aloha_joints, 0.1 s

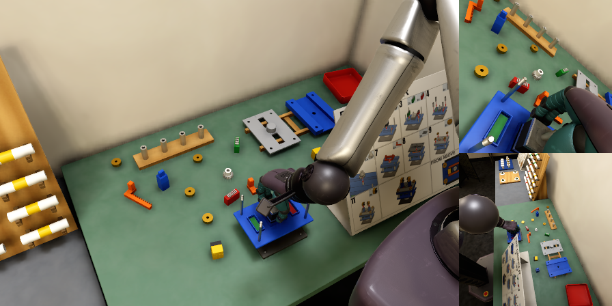R joints 37 75 42 133 27 -65 -48, 405 35 75, -1 0 -100, 98 -18 -1, 31, tips 14 21 124, 23 66 125, 6 67 126, -10 43 56, -22 42 51. Torso joints 824. Camera 64 433 807, 53 -43 -73, -63 -78 0
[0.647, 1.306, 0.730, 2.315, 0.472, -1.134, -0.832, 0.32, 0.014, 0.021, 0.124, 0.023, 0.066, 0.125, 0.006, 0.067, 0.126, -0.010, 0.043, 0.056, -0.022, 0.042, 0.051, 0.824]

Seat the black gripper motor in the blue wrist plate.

[0.649, 1.309, 0.725, 2.315, 0.466, -1.132, -0.831, 0.16, 0.015, 0.039, 0.120, 0.022, 0.057, 0.123, 0.006, 0.060, 0.124, -0.010, 0.044, 0.055, -0.022, 0.042, 0.051, 0.824]
